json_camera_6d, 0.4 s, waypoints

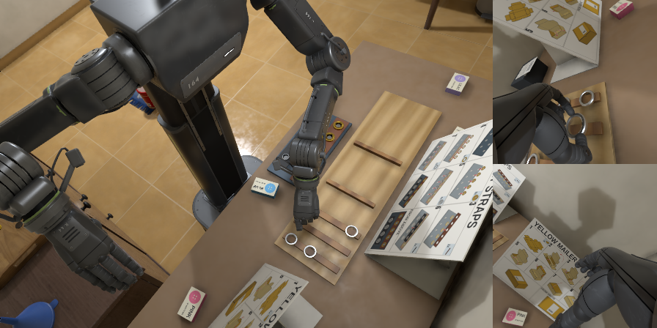R -209 147 541, 17 51 84, 72 52 -46, 81, tips 13 -10 103, 18 89 104, 3 90 105, -11 90 102, -24 88 86. L 151 147 903, 17 52 84, 14 -86 50, 18, tips 14 -17 91, 14 -59 92, 6 -37 55, -8 -34 50, -18 -34 45. Base. Camera 1690, -17 -51 -84
{"right": {"position": [-0.209, 0.147, 0.541], "rotation": [0.671, -0.687, 0.277, 0.721, 0.520, -0.458], "gripper": 0.081, "thumb": [0.013, -0.010, 0.103], "index": [0.018, 0.089, 0.104], "middle": [0.003, 0.090, 0.105], "ring": [-0.011, 0.090, 0.102], "little": [-0.024, 0.088, 0.086]}, "left": {"position": [0.151, 0.147, 0.903], "rotation": [-0.975, -0.029, 0.220, 0.138, -0.857, 0.497], "gripper": 0.018, "thumb": [0.014, -0.017, 0.091], "index": [0.014, -0.059, 0.092], "middle": [0.006, -0.037, 0.055], "ring": [-0.008, -0.034, 0.050], "little": [-0.018, -0.034, 0.045]}, "base": [0.000, 0.000, 0.000]}

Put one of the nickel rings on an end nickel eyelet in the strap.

{"right": {"position": [-0.209, 0.146, 0.541], "rotation": [0.672, -0.686, 0.279, 0.721, 0.519, -0.459], "gripper": 0.081, "thumb": [0.013, -0.010, 0.103], "index": [0.018, 0.089, 0.104], "middle": [0.003, 0.090, 0.105], "ring": [-0.011, 0.090, 0.102], "little": [-0.024, 0.088, 0.086]}, "left": {"position": [0.131, 0.042, 0.935], "rotation": [-0.975, -0.040, 0.218, 0.144, -0.862, 0.486], "gripper": 0.003, "thumb": [0.014, -0.022, 0.089], "index": [0.015, -0.053, 0.089], "middle": [0.006, -0.038, 0.055], "ring": [-0.008, -0.035, 0.049], "little": [-0.018, -0.035, 0.044]}, "base": [0.000, 0.000, 0.000]}
